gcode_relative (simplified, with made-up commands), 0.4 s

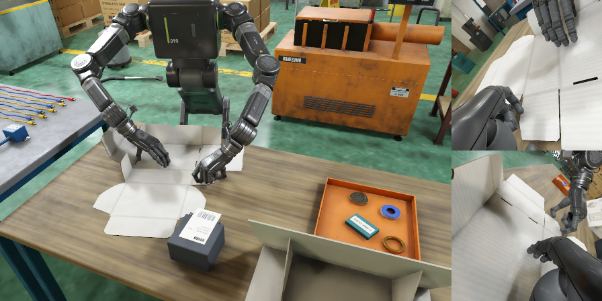R 520 -55 14, 3 4 -100, 13 99 4, 96, tips 15 -14 122, 21 106 124, 4 107 125, -12 106 122, -28 104 102. L 614 176 0, 5 -10 -99, -48 87 -11, 31, tips 15 -15 107, 16 -79 109, 6 -44 74, -10 -40 66, -21 -39 60. Base. Camera 1490 363 778, -80 -11 -59, -11 99 -4

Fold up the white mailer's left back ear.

T1 G91 G1 X-0.5 Y0.0 Z0.3 A0.0 B0.0 C0.0 S90.4
T2 G91 G1 X-0.2 Y-15.5 Z-0.9 A0.0 B0.0 C0.0 S31.7
